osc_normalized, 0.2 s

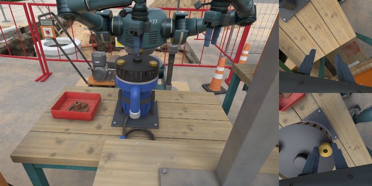R 362 -5 1013, -1 -1 -100, -94 34 0, 29. L 362 294 1052, 0 -1 -100, -67 75 -1, 44. Base. Camera 1110 24 1260, -85 -2 -53, -4 100 3

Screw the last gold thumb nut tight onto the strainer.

[-0.003, -0.002, -0.032, 0.000, 0.000, 0.000, 1.00, 0.000, 0.000, 0.000, 0.000, 0.000, 0.000, 0.20, 0.000, 0.000, 0.000]
